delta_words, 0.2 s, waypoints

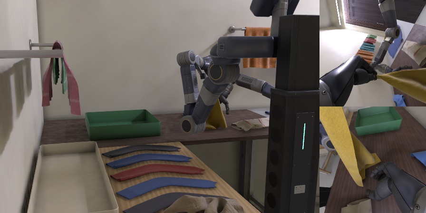R 333 398 1856, 22 75 -63, -94 33 7, 40, tips 15 19 124, 21 74 126, 4 74 126, -13 75 122, -28 77 109. L 254 187 1782, 13 65 75, -88 42 -21, 0, tips 14 -44 125, 21 -56 127, 4 -47 126, -13 -47 121, -28 -49 109. Base. Camera 468, 0 19 98, 100 0 0

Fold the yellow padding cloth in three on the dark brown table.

R left 4 down 3 near 4 tipnear 1 ccw 2 tipright 1 open 1t500500500i500500500m500500500r500500500l500500500 L right 0t502478492i499515495m501505497r500500500l500500500 B500500500
